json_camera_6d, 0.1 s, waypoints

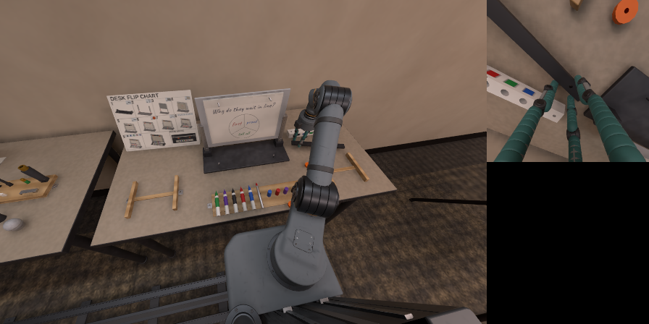R 324 -121 970, 0 53 85, -9 85 -52, 42. Base. Camera 734, 0 -61 -79
{"arm": {"position": [0.324, -0.121, 0.970], "rotation": [0.996, 0.073, -0.051, -0.089, 0.847, -0.525], "gripper": 0.042}, "base": [0.000, 0.000, 0.000]}

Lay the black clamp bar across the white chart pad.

{"arm": {"position": [0.321, -0.140, 0.936], "rotation": [0.996, 0.068, -0.053, -0.086, 0.848, -0.523], "gripper": 0.032}, "base": [0.000, 0.000, 0.000]}
